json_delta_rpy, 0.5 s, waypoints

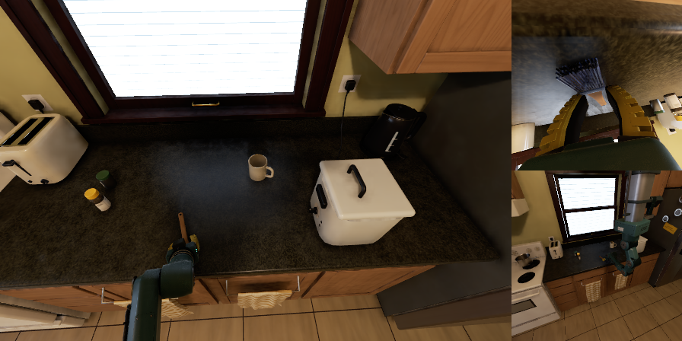R 98 415 13, -2 71 -71, -100 -3 0, 34. Base. Camera 227 73 703, 23 61 -75, 94 -35 0

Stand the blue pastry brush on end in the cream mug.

{"arm": {"position": {"x": 0.0, "y": 0.0, "z": -2.0}, "rotation": {"roll": -0.1, "pitch": 0.0, "yaw": 0.0}, "grip": 0.03}, "base": {"forward": -0.1, "left": 0.0, "turn_left": 0.0}}
